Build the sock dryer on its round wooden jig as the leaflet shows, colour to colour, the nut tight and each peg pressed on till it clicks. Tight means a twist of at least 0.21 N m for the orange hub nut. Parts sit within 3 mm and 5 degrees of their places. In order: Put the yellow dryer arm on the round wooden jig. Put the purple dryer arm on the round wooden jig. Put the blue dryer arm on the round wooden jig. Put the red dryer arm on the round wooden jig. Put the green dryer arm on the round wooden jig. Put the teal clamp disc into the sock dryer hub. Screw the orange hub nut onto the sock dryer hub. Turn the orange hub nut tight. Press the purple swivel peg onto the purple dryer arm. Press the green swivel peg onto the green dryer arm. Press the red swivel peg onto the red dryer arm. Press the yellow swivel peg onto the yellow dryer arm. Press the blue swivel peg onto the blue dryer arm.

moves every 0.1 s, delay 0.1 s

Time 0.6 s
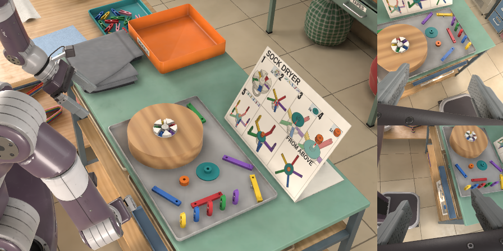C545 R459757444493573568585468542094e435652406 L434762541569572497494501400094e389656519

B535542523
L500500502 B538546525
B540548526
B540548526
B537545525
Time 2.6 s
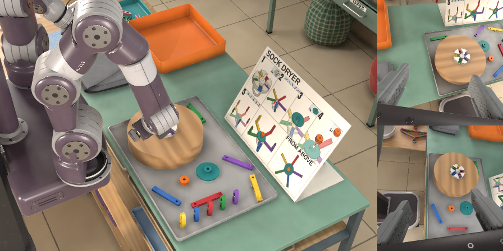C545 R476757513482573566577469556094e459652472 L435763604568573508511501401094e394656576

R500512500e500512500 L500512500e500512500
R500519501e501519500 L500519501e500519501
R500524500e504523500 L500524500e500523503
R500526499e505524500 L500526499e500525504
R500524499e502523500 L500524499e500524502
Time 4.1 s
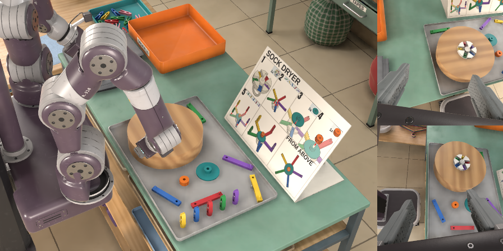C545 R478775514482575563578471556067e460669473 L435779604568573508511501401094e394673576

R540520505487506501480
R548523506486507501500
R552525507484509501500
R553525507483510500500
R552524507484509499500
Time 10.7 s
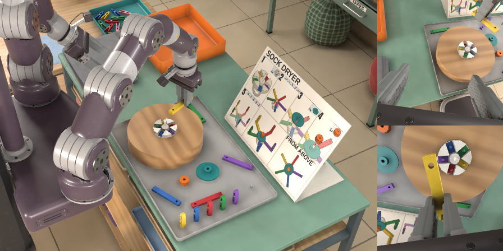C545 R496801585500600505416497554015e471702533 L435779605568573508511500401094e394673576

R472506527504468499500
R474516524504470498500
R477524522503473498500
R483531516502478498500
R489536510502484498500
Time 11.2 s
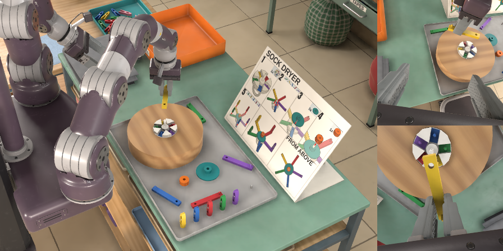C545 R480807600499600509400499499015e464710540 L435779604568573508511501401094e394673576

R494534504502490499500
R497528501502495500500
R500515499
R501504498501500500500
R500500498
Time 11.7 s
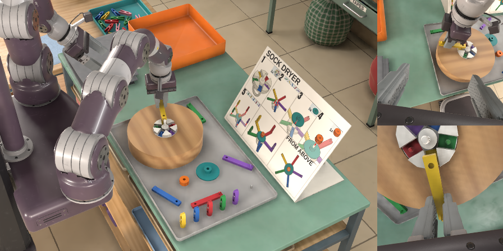C545 R477823603498599511402501481015e463722545 L435779604568573508511501401094e394673576

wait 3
R500499498
hold
R500499498
hold
hold
R498501498
R497503498
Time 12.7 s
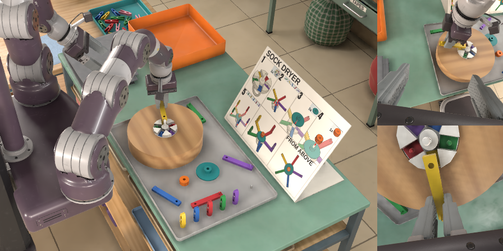C545 R477823603498599512402501481015e463722545 L435779604568573508511500401094e394673576

R498505498
R499506498
R500505499501499499500
hold
R501500499500500500500
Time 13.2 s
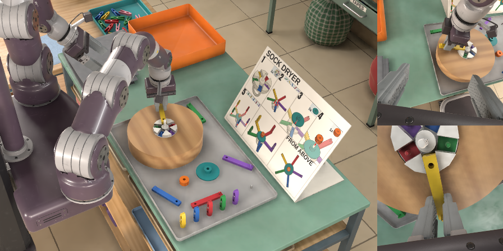C545 R477826603499599512402501480015e463724545 L435779604568573508511500401094e394673576

R501500499
R500502498
R499503498
R499503499
R499503499
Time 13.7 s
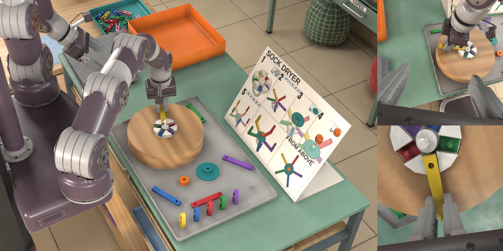C545 R477827603499599512402501480015e463725545 L435779604568573508511500401094e394673576

hold
hold
R499500498500500500518
hold
hold
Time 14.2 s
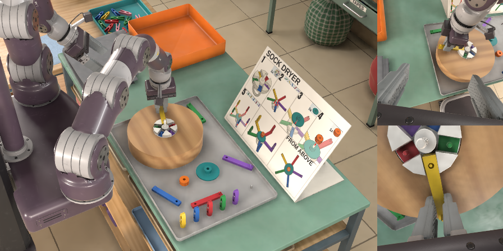C545 R477828603499599512402501480027e463726545 L435779604568573508511500401094e394673576

R500499499
hold
hold
R501489498499506500500
R503480497499513500500
R509481492498521499500
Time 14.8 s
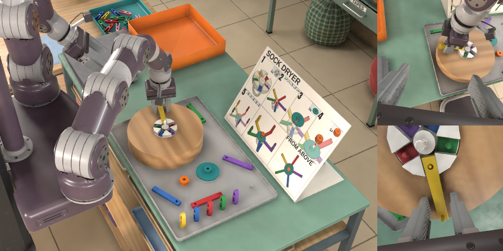C545 R477827603499599511401501484033e463725545 L435779605568573508511500401094e394673576

R517487486497529499500
R526493479497532498500
R534498473497533498500
R537500472498533498500
R537501471498533497500
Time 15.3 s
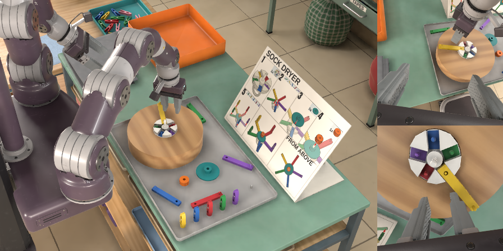C545 R489821594506600506407504536033e467718542 L435779604568573508511500401094e394673576

R537501471499533496500
R538501471500533495500
R538501472500532495500
R538501471500532495500
R537502471501532494500
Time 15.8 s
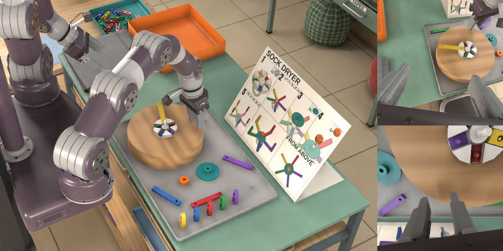C545 R510822579514599498447509584033e478718536 L435779604568573508511500401094e394673576

R538502471502533493500
R537503472502532493500
R536506473502532492500
R534512474503532492500e518513494 Le500500499
R530517476504530492500
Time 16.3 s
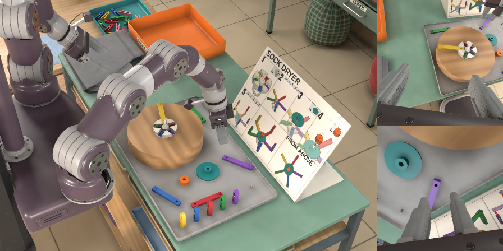C545 R531824564522597490508508599033e488721530 L435779604568573508511500401094e394673576

R522523483503524493500
R512524491502516494500
R504514496502508496500
R500504498
hold
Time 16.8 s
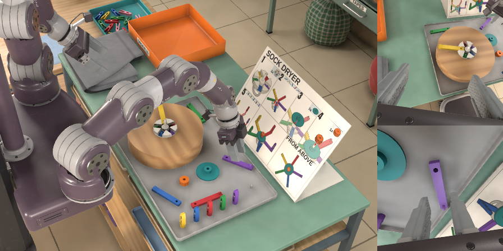C545 R541835557527595486546500589033e493731529 L435779604568573508511500401094e394673576

hold
R499509501500500500494
R499518501
R500517500
R500512500500500500500
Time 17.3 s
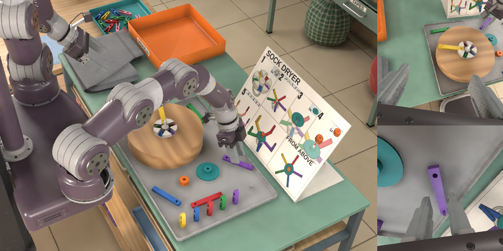C545 R541839557527595486546500589027e493735529 L435779604568573508511501401094e394673576

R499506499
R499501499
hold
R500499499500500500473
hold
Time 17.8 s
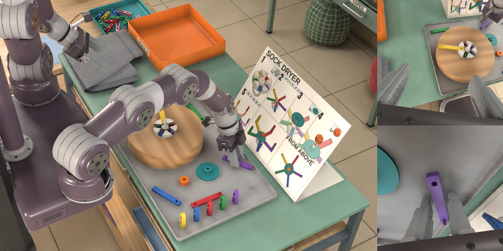C545 R541843558527595486546500589027e493738530 L435779604568573508511501401094e394673576

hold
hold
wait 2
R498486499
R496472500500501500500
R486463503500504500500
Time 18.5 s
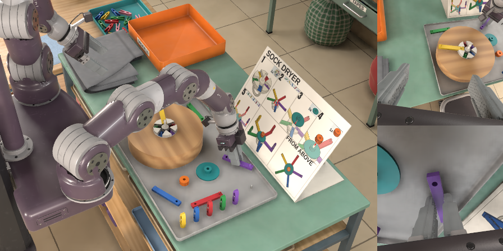C545 R541841558527595486546500589015e493736530 L435779604568573508511500401094e394673576

R474460505500506500500
R461466509500507501500
R450476511499508502500
R444485513499509501500
R442491514500509501500
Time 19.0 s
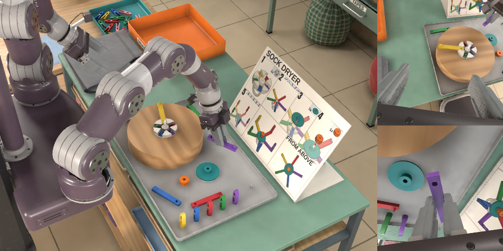C545 R525823562526595483555500584015e483717533 L435779604568573508511500401094e394673576

R442494514500509501500
R445496512500508501500
R459503508500507501500
R475510504500505501500
R488508502500503501500
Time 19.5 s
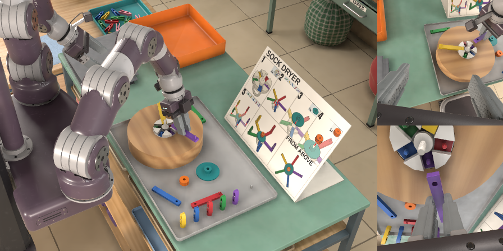C545 R496821569523595480567500574015e467713539 L435779605568573508511500401094e394673576

R496502500
hold
hold
R500500499
R501502500500500499500
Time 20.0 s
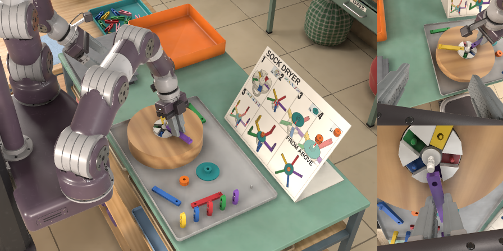C545 R493823570521595479569500573015e466715540 L435779604568573508511500401094e394673575

R501505500
R501506499
R500503498
R499501498
R498500498
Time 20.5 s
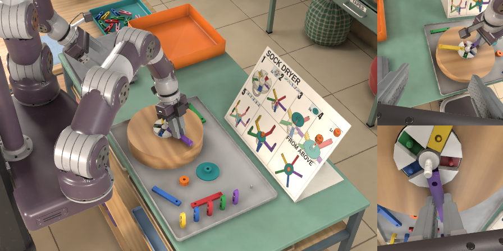C545 R494826570522595479569500572015e466717541 L435779605568573508511500401094e394673576

R498501498
R499502498
R500504499
R500504499
R500503499
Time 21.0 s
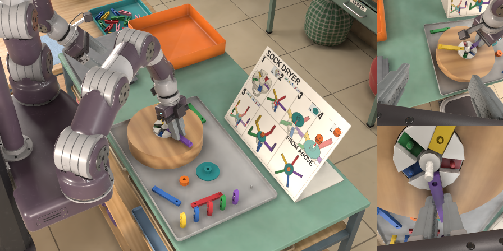C545 R493827570522595479569500572015e466718541 L435779605568573508511500401094e394673576

hold
hold
R500500499500500500518
hold
R500499499
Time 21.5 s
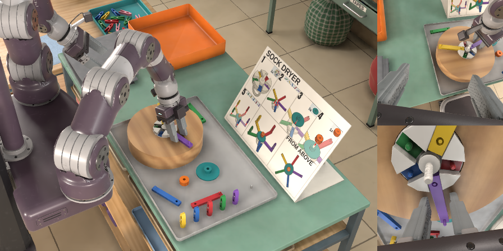C545 R494828570522595479569500573033e466719542 L435779604568573508511500401094e394673576

hold
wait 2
R499487498501499501500
R498476494502499503500
R494479477503498508500
R491489459504497514500
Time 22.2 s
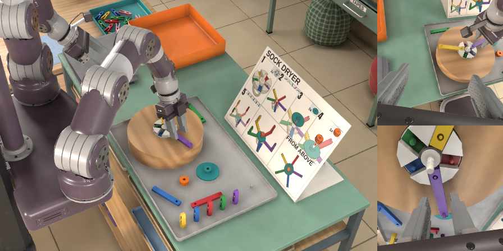C545 R493823569520596481568500573033e466714540 L435779605568573508511500401094e394673576

R490501449506497515500
R489511446507498514500
R489515447508498513500
R490515450510497511500
R491514453511497509500
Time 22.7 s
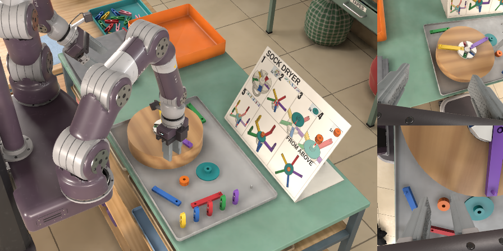C545 R488825544496600493563508578033e477703527 L435779604568573508511500401094e394673576

R492513454511498507500
R493515464510498505500
R493518475508498505500
R494513487504498503500
R497505495501499501500
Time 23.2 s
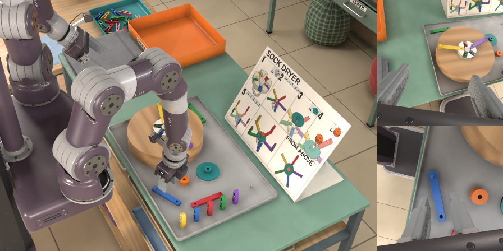C545 R485834524483598512559500581033e483710506 L435779604568573508511501401094e394673576

hold
R499500500
hold
R499506499
R500515499500500501500
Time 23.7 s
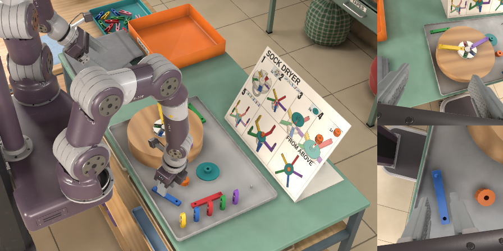C545 R485835523482598513558500581033e483712505 L435779604568573508511500401094e394673576

R501518500
R500515499
R500509499
R500503499
L499499499
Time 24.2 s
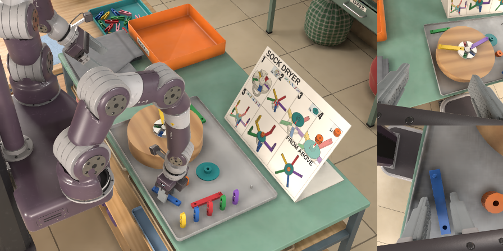C545 R485843523481597513558501581033e485719506 L435779604568573508511501401094e394673576

hold
hold
R500499500500500500467
hold
R499500499
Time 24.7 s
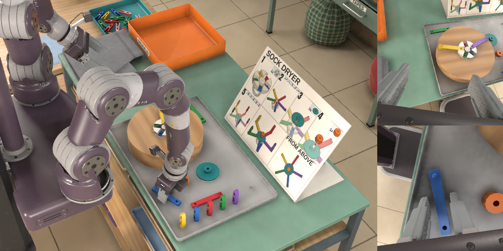C545 R485843523481597513558500581021e485719506 L435779604568573508511501401094e394673576

hold
hold
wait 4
R500500500
hold
hold
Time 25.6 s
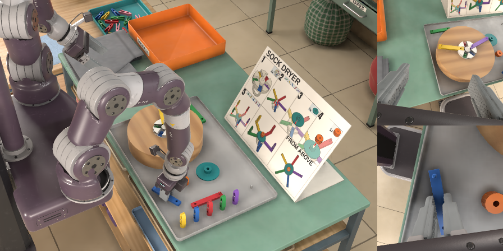C545 R485843523481597513558501581015e485720506 L435779604568573508511501401094e394673576

R499487501500496499500
R499475504500489498500
R497469511500480497500
R495469519500472496500
R493475525499467497500
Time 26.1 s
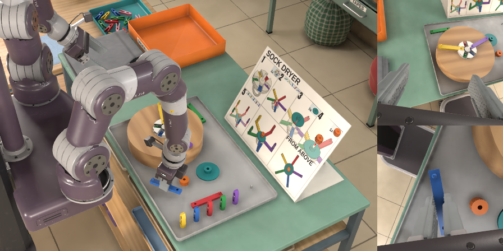C545 R484833527483598509539498592015e482711508 L435779604568573508511501401094e394673576

R493482528499467498500
R493487531499467498500
R492490532499467499500
R492492532500468500500
R493493533500468500500
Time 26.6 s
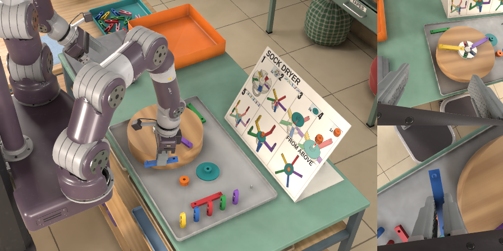C545 R480825543486599496476500597015e475704521 L435779605568573508511501401094e394673576

R492493533499468501500
R492494532498468501500
R492495532498467502500
R493497529498469503500
R495503521499473503500
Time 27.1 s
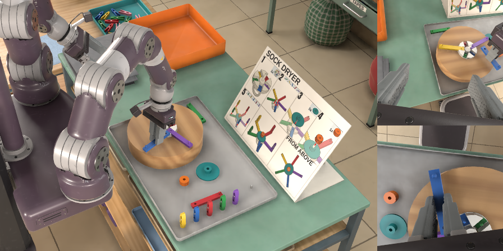C545 R475821562489598484423502564015e467708532 L435779605568573508511501401094e394673576

R497508512499479503500
R499506505500489502500
hold
hold
R499499498500500500500
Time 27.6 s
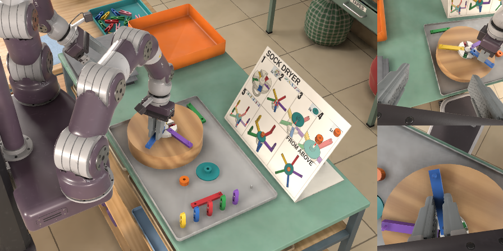C545 R474824567491598480410500543015e465714537 L435779605568573508511500401094e394673575

hold
R499501498
R500502497500500499500
R500504497
R499504498
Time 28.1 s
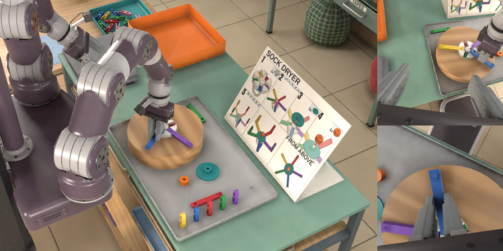C545 R474825566491598480410501543015e465714537 L435779605568573508511500401094e394673576

R499503499
R499501499
R499501499
R498501499
R499502499
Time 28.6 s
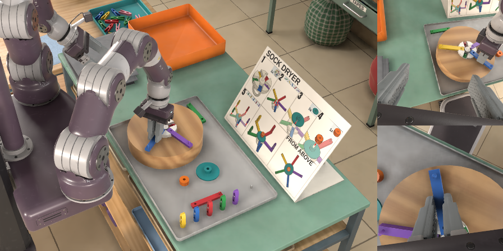C545 R474826566491598480410501543015e465716537 L435779605568573508511500401094e394673576

R500503499
R500503499
R500503498
R500502498
hold
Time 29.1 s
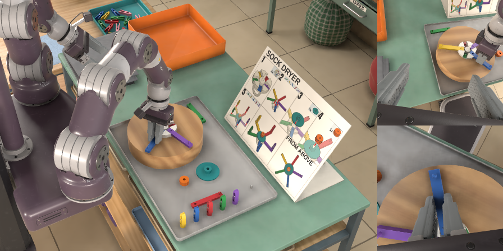C545 R474828566491598480410501543015e465717538 L435779605568573508511500401094e394673576

hold
hold
R500501498501500500518
hold
hold
hold
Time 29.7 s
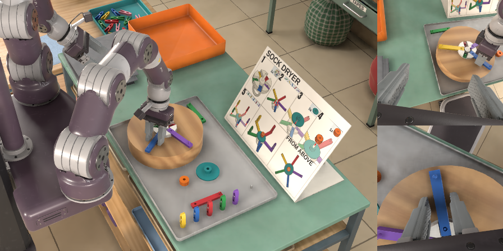C545 R474829566491598481410500543033e465717538 L435779605568573508511500401094e394673576

hold
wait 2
R500487499
R500475499 L501499498500501500460
R500466499 L505501495500506501460
R503463497500501500500 L510504492500513503460
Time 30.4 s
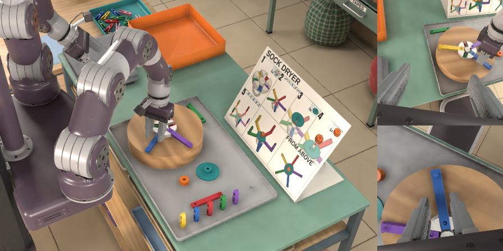C545 R474823566491598481410500543033e465713536 L435779605568573507510500401076e394673576

R521470490501506499500 L517507490500521504473
R540479481503512498500 L522509487501526505500
R548484474504516498500 L525512485502529507500
R549484469504517497500 L526514483503532507500
R547483466504516497500 L525515483504533507500
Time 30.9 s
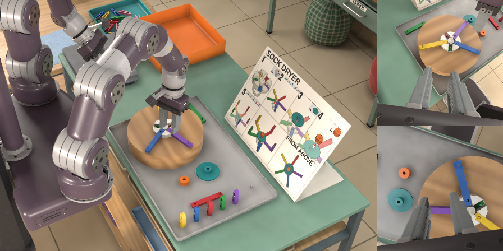C545 R488809559491599487418500557033e472700526 L445784599559579482470500405027e403675584

R544483462503516496500 L524515483506533507500
R541483458503517496500 L525516484507533506500
R538483456503517495500 L527516484508533506500
R535484453503516495500 L529517482509532505500
R532484451503517495500 L531518481510532504500
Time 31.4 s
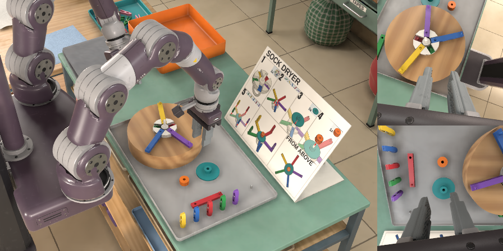C545 R512800539495600497439499580033e481691509 L460794590528589463419501441027e423681588

R528484449502517495500 L532518480511532503500
R524484446501517495500 L535518478512532502500
R520484445501517494500 L537518474512531500500
R516484444501517494500 L538517470512531499500
R511485442501517494500 L539516467512530498500
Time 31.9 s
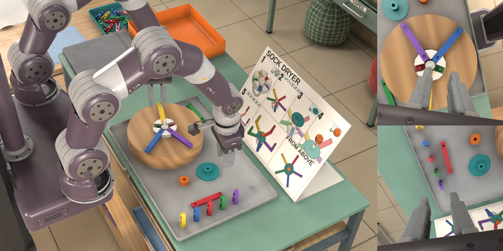C545 R528791511505600503468498595033e483683490 L479804578501597474400501499027e445690578

R508485441500518494500 L540516462512530496500
R503485441500518494500 L538515458512529494500
R498485441500518494500 L535514455511527494500
R493485441499519494500 L532512452509526493500
R489486443498519494500 L529511451508525492500
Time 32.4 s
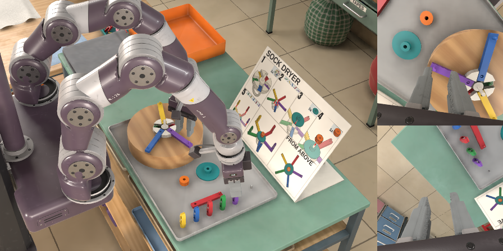C545 R532783479517599503500497600033e475676474 L501813557499600498415500553027e459701557

R484486445498518495500 L525510449507523492500
R481487449498518495500 L522509448506522492500
R483490459498515496500 L516507453505519493500
R486493471498510497500 L511505460503515494500
R491495485498506498500 L508503468502512495500
